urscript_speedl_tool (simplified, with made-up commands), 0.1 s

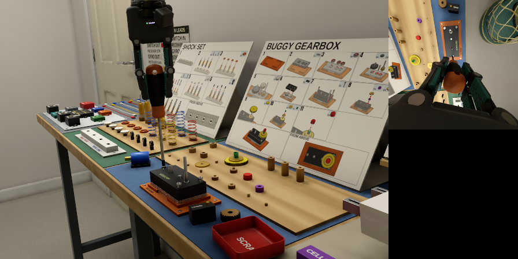R -79 94 741, 0 100 0, -99 0 -16, 30. Camera 291, -1 24 97, 100 6 0

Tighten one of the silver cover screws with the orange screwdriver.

speedl(in_tool([-0.004, 0.002, 0.001, 0.00, 0.01, 1.99]), a=5)
rq_move(207)
